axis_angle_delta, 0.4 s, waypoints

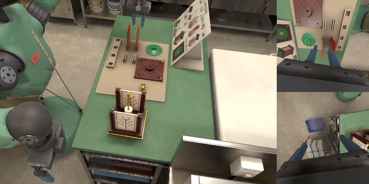R 492 -627 277, 0 0 -100, 0 100 0, 110. L 676 142 212, 0 0 -100, -98 22 0, 36. Base. Camera 718 -836 896, -1 61 -80, 100 7 4

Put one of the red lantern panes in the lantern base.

right position: 0.0 0.0 0.0
left position: 0.0 4.5 -2.4; rotation: 0.04 -0.01 1.00 8.7
base: 0.0 0.0 0.0
